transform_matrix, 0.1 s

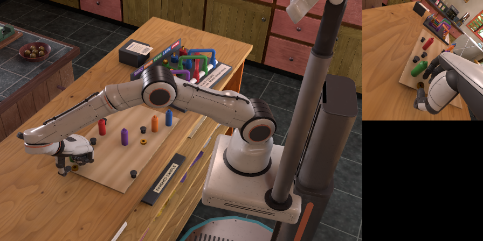R 673 114 19, -1 -2 -100, -34 -94 3, 19, tips 24 38 155, 24 95 157, 9 62 105, -14 57 94, -30 56 84. Base. Camera 84 1125 1234, 15 -74 -65, -97 -23 5
matrix: 0.940 -0.341 -0.010 0.673 -0.341 -0.940 -0.024 0.114 -0.001 0.026 -1.000 0.019; gripper: 0.019; thumb: 0.024 0.038 0.155; index: 0.024 0.095 0.157; middle: 0.009 0.062 0.105; ring: -0.014 0.057 0.094; little: -0.030 0.056 0.084
base: 0.000 0.000 0.000

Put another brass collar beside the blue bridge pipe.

matrix: 0.940 -0.341 -0.010 0.673 -0.341 -0.940 -0.024 0.115 -0.001 0.026 -1.000 0.007; index: 0.023 0.095 0.157; ring: -0.014 0.058 0.093
